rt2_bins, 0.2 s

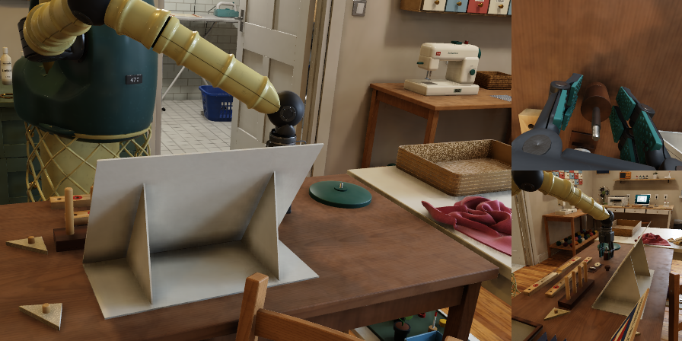R 858 -36 34, 0 0 -100, 87 -50 0, 50. Camera 1692 -1020 567, -64 69 -33, 71 70 8

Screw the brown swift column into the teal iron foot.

0 128 128 126 128 128 128 140
